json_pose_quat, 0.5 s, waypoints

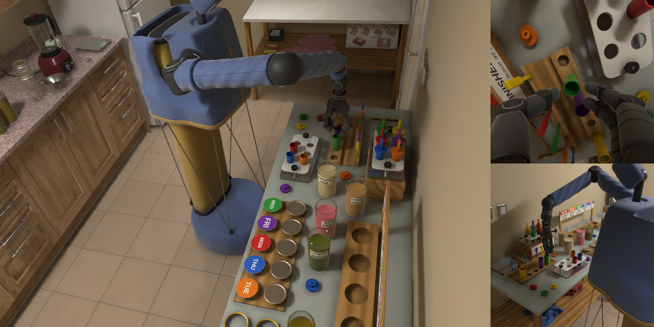R 660 98 144, -2 -1 -100, -98 21 2, 44, tips 0 -34 177, 15 32 178, -15 32 178. Base. Camera 1188 -1379 1397, -44 59 -68, 86 50 -11
{"arm": {"position": [0.660, 0.098, 0.144], "rotation": [0.008, 0.627, -0.779, -0.003], "gripper": 0.044, "thumb": [0.000, -0.034, 0.177], "index": [0.015, 0.032, 0.178], "middle": [-0.015, 0.032, 0.178]}, "base": [0.000, 0.000, 0.000]}

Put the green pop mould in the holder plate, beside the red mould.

{"arm": {"position": [0.662, 0.099, 0.103], "rotation": [0.001, 0.627, -0.779, -0.001], "middle": [-0.015, 0.033, 0.178]}}
